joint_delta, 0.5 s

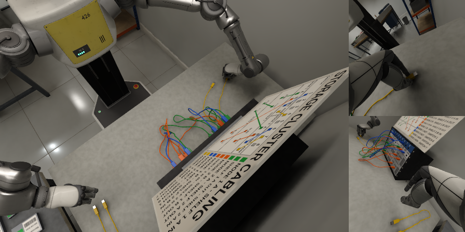R joints 70 89 -81 111 121 -23 -30, 621 -347 192, 13 21 -97, 66 71 25, 8, tips 16 34 134, 17 68 135, 7 47 80, -11 43 71. L joints 70 60 -101 55 128 -92 -156, 551 544 16, 0 0 -100, 91 42 0, 2, tips 16 -37 134, 17 -62 135, 7 -49 68, -11 -47 60. Torso joints 691. Base. Camera 829 -98 941, -29 24 -93, 65 76 -1

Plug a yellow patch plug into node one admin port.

R500500500500500500501501t500500500i500501500m500501500r500500499 L499500500500500501499504t500504500i500495500m500500500r500501500 B500500500
